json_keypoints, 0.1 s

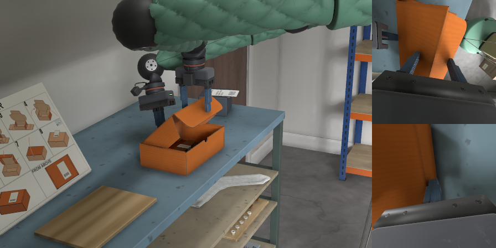R 831 208 67, -36 18 -92, 91 27 -30, 0. L 702 184 168, -4 -1 -100, -98 -21 4, 70. Base. Camera -385 1430 724, 63 -69 -35, -75 -67 -2
{"right": {"points": [873.9, 186.9, 176.7, 822.1, 205.3, 69.6, 840.4, 210.8, 63.6]}, "left": {"points": [706.6, 184.4, 287.5, 658.1, 174.4, 169.4, 745.8, 192.8, 165.8]}, "base": [0.0, 0.0, 0.000]}

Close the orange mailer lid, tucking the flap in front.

{"right": {"points": [875.2, 187.5, 175.4, 823.2, 205.8, 68.4, 841.5, 211.3, 62.3]}, "left": {"points": [673.2, 179.2, 267.5, 656.5, 175.8, 141.5, 736.7, 192.7, 158.2]}, "base": [0.0, -0.1, 0.000]}
